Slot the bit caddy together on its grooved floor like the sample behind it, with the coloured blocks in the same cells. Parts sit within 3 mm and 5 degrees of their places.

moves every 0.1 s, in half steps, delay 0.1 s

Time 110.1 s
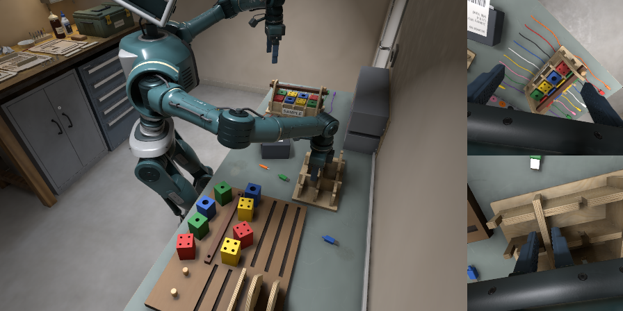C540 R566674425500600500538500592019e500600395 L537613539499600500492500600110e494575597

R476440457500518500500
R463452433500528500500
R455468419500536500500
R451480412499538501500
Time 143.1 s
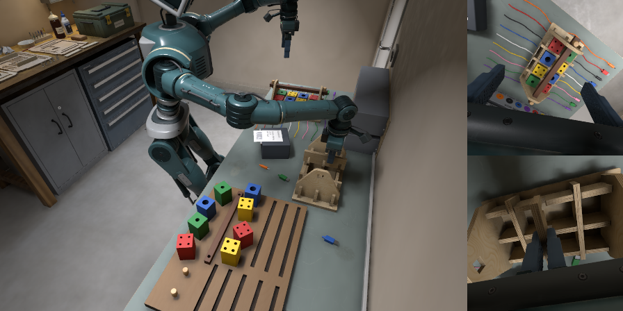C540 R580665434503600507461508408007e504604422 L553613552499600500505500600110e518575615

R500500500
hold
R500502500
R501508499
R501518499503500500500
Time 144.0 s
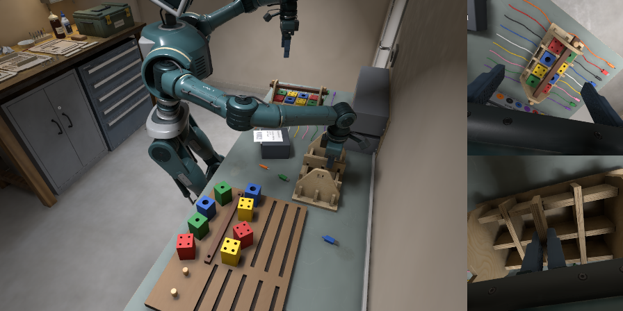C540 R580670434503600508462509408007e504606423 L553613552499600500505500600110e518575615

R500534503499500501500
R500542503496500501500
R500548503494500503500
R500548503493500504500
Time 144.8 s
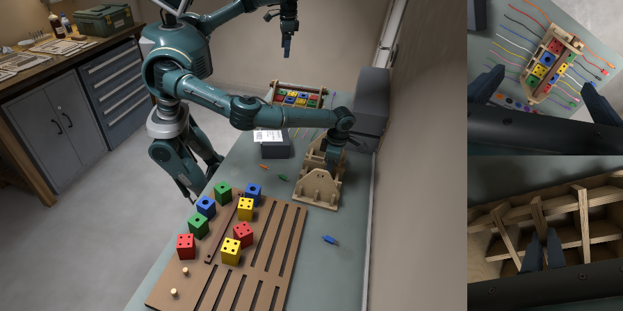C540 R581675434500600503461503408008e507608426 L553613552499600500505500600110e518575616

R499502501505500493500
R499488501506500489500
R501486501
R503490500
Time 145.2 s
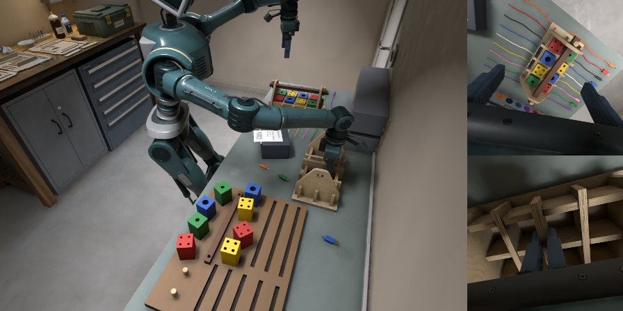C540 R580674434503600503461504408008e505608424 L553613552499600500505500600110e518575615

R503498503504500496500
R503502503
R500506503
R499508501
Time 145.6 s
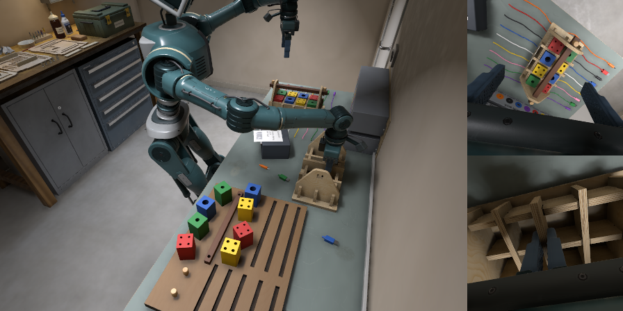C540 R580674434504600503461504408008e504608423 L553613552499600500505500600110e518575615

R499510501
R501512504
R503514503504500496500
R504516502503500497500
R503518500
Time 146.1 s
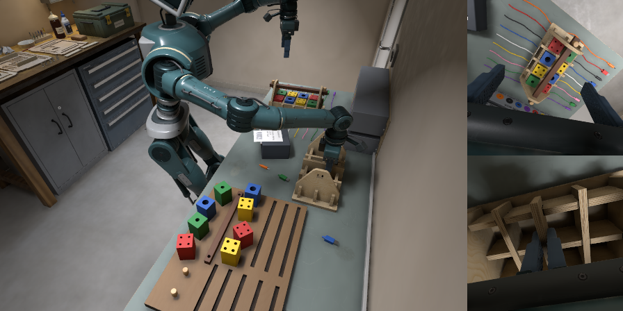C540 R580675434504600503461504408008e504608424 L553613552499600500505500600110e518575615

R501520499502500496500
R500520500
R500522500500500497500
hold
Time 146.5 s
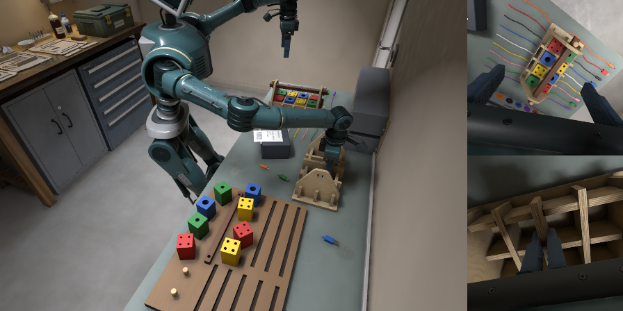C540 R581675434504600502461504408008e505608424 L553613552499600500505500600110e518575615

hold
R499500501505500493500
R499482501509500492500
R501484501
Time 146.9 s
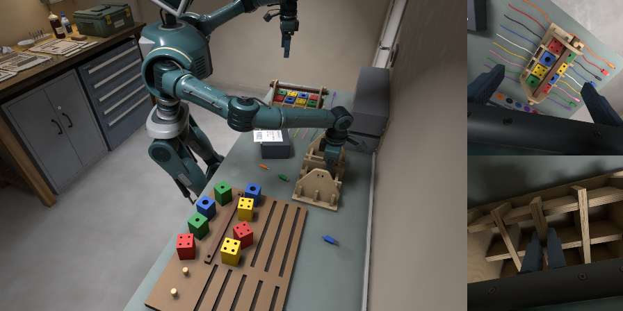C540 R581675434504600502461503408008e505608424 L553613552499600500505500600110e518575615

R501494501
R501504501
R501506501
R499508499
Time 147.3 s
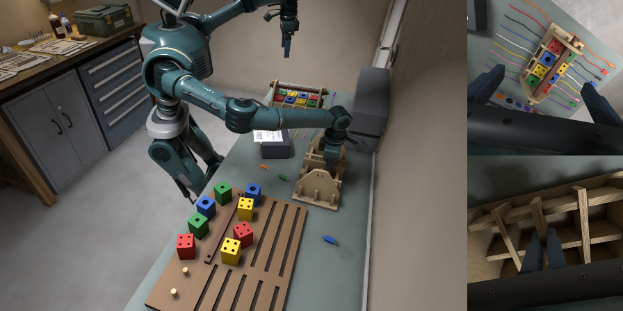C540 R581674434506600504461506408008e503608422 L553613552499600500505500600110e518575615

R496508498
R497512500
R500512503
R501514501503500497500
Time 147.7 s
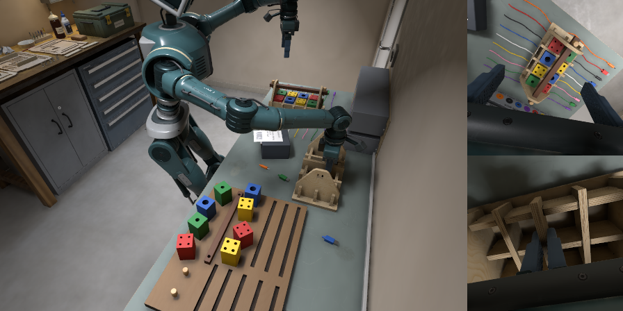C540 R581675434506600503461505408008e504608423 L553613552499600500505500600110e518575615

R503516500
R503518497501500499500
R502518496
R500520497500500497500
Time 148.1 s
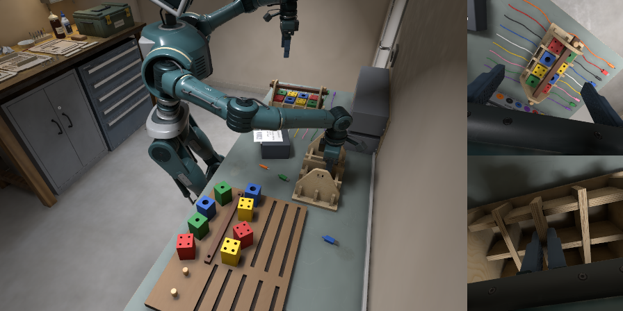C540 R581675434504600503461504408008e505608424 L553613552499600500505500600110e518575615

R499520499
hold
hold
R500496500506500495500
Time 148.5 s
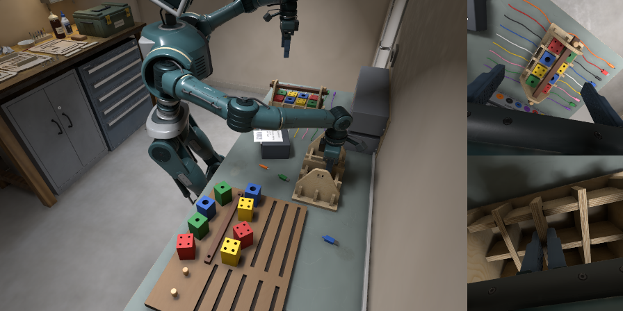C540 R581675434505600502461504408008e505608424 L553613552499600500505500600110e518575615

R500476500509500492500
R501480501
R500496503
R497508503
